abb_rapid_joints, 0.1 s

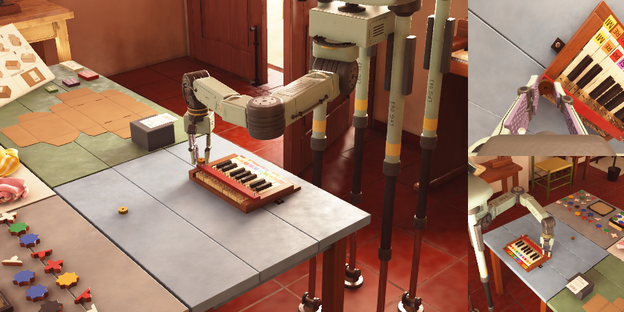R joints -12 89 93 123 92 88 -140, 493 -307 67, 0 0 -100, -49 87 0, 26. Torso joints 615. Base. Camera 1759 1063 999, -64 -62 -45, -68 73 -3
MoveAbsJ [-12.3,89.2,93.0,122.7,92.3,87.9,-139.9], vmax, fine, tool0;
g_MoveTo 25.7;
Set_torso [615.5];
Set_base [0.0,0.0,0.0];

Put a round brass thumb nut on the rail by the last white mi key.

MoveAbsJ [-12.1,89.7,93.5,122.7,92.3,87.2,-112.3], vmax, fine, tool0;
g_MoveTo 0.2;
Set_base [-0.2,-0.1,0.0];
